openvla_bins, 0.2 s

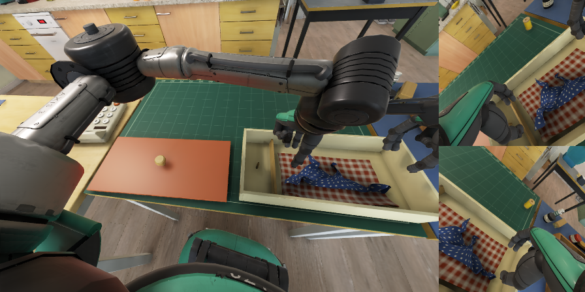R 406 21 323, 4 73 68, 14 -68 72, 48, tips 15 15 124, 23 78 125, 6 79 125, -10 40 66, -21 39 59. L 176 15 347, 2 73 68, -22 67 -71, 48, tips 15 -15 124, 24 -79 125, 6 -79 125, -10 -40 66, -21 -39 60. Base. Camera 422, -7 -55 -83

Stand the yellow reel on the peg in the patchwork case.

135 105 139 134 129 129 132 128 128 128 128 128 128 128 128 128 128 128 128 128 128 128 101 113 137 134 143 145 131 128 128 128 128 128 128 128 128 128 128 128 128 128 128 128 128 128 128
